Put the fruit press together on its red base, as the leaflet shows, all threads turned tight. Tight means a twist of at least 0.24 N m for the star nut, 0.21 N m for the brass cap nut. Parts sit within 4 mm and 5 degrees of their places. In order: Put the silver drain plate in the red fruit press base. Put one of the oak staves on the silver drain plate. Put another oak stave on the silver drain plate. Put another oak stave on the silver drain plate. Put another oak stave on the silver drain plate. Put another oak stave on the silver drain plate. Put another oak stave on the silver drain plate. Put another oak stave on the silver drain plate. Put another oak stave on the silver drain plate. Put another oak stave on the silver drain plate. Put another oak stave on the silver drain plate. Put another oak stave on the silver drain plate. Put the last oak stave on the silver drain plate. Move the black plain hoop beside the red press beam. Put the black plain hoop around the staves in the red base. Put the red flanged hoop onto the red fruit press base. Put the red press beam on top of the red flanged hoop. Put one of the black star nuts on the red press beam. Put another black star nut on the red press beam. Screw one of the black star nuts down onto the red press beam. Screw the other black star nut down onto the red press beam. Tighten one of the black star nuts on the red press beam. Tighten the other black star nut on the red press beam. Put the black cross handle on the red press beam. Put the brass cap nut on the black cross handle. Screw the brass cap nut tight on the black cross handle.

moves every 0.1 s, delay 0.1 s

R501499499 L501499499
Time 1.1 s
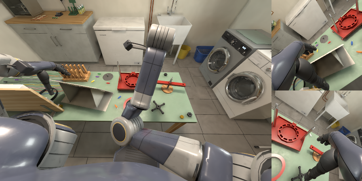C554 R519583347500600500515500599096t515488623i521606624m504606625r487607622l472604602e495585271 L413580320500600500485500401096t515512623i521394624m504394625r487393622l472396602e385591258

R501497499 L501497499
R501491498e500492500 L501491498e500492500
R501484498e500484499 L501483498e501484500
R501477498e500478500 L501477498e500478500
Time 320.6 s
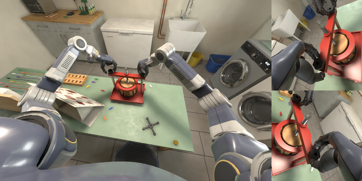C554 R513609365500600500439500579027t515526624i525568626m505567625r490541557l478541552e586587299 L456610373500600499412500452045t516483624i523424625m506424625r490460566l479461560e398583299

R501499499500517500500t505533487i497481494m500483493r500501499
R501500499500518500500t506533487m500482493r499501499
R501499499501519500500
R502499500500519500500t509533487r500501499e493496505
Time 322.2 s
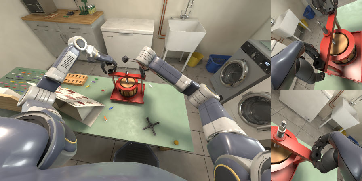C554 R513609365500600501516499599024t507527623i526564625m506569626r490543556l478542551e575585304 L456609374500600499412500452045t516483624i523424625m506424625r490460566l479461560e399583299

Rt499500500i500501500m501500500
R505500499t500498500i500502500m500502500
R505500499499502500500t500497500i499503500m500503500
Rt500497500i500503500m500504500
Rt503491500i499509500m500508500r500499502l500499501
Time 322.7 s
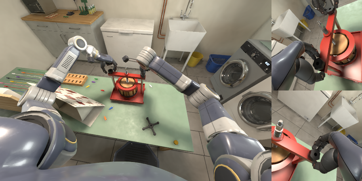C554 R514609365500600500518500598030t507524623i526568625m506571626r490543556l478542551e575585304 L456609374500600499412500452045t516483624i523424625m506424625r490460566l479461560e398583299

Rt505493501i499510500m500505500r500498506l500500503
Rt506496501i498506500r500499504l500499504
Rt505499500i499501500m500500499r500498504l501497504
Ri499499500r500499505l501498505
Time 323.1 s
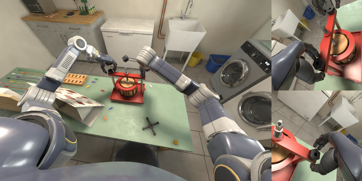C554 R513609365500600500518500598045t511517624i525577625m506577626r490541560l478541554e575585304 L456609374500600499412500452045t516483624i523424625m506424625r490460566l479461560e398583299

Rt502500500
Rr500501503 Lt499498500i500501500m500502500
Rr500500502l500500501 L504491494500501500500t500494499i500502500m500503499
L509480488t500499500i500500501m500501500
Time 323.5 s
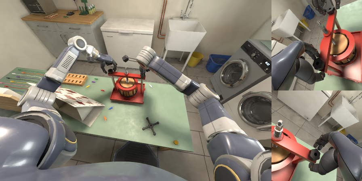C554 R513609365500600500518500598045t515517624i524576625m506577625r490540565l479539559e575585304 L456609374500600499412500452044t515483624i523424625m506424625r490460566l479461560e398583299

L519480476500502500500t500494500i500503500m500503500
Rt500498500i500502500m500502500 L530489462500504500500t501481496i499510498m500510497r500499498l500500498
R502489495500496500500t500497500i500504500m500504500 L537496453500505500500t500499500i500502500m500501500r500499500l500499500e498506494
R503476491500491500500t500497500m500503500 L538498451500505500500t500506501m500497501r500500501l500500501e499505496
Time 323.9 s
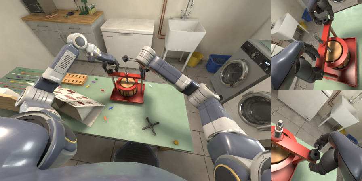C554 R513609365500600500518500598045t515517624i524577625m506577625r490540566l479539559e575585304 L464603364500600500411500455030t515474623i523429625m506430624r490460566l479461559e397583298

R504473484501482500500 L537498452500505500500l500500501e501505499
R506480476500473500500 L538499453500505500500e504504503
R508485471500468500500 L539500453499506500500e507503507
R509486470500467501500 L539501453499506500500e509502510
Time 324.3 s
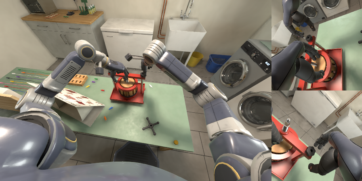C554 R515600359500600500492500600051t515514624i524580625m506580625r490540566l479539559e582583303 L480602343500600500408500462037t515479624i523427626m506427625r490460566l479461560e397584297

R508487470499466501500 L539504454500505500500
R507488470499466500500 L539507455500505500500
R507491470500466500500 L540511457500505499500
R507496471500466500500 L541514459500505499500
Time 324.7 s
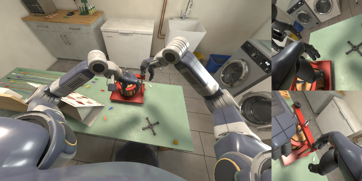C554 R518594346500600500444500583051t515514624i524580625m506580625r490540566l479539559e592586296 L497604324500600500405500470037t515479624i523427626m506427625r490460566l479461560e403586303

R507503471499466500500 L541518461500505500500e532504522
R508509470499467500500 L542521463500505500500e537505521
R507517470499467500500 L542524466500504500500e541510518
R507524470500466500500 L541527468500504500500e543515513
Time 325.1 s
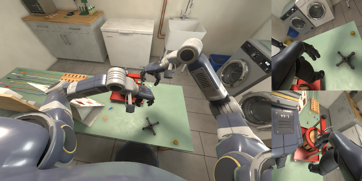C554 R521595334500600500411500545051t515514624i524580625m506580625r490540566l479539559e597590290 L515612307500600500403500477037t515479624i523427626m506427625r490460566l479461560e417588312

R507533471500466500500 L540530470500504499500e542516508
R506542471499467500500 L541532471500504499500
R505548472499468500500e499523480 L541533472500504499500
R506552474500470500500e498521479 L540533472500504499500
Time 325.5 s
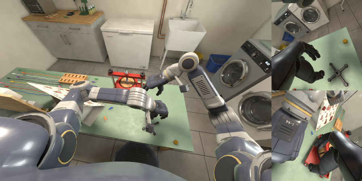C554 R524609321500600500400500496051t515514624i524580625m506580625r490540566l479539559e597600283 L533625294500600499401499483038t515479624i523427626m506427625r490460566l479461560e437594317

R506554475500471500500e496520480 L540532473500504499500
R505554474500471500500e495517483 L541532473500504500500
R505553475501471500500e496514486 L540533473500504500500
R505553475501471500500e495511489 L540534474501504499500
